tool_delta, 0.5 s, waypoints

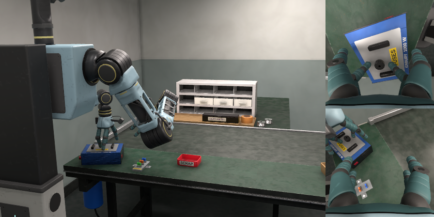R -92 442 1561, -50 71 50, 71 0 70, 112, tips 19 -66 131, 19 66 131, -19 66 131, -19 -66 131. L -276 510 1560, 0 100 1, -29 1 -96, 112, tips 19 75 127, 19 -75 127, -19 -29 131, -19 29 131. Base. Camera 591, -1 22 98, 100 2 0

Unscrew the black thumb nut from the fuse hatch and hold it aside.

R501500501t500500500i500500500m500500500r500500500 L485518500500501655500t500500500i500500500m500500500r500500500 B500500500
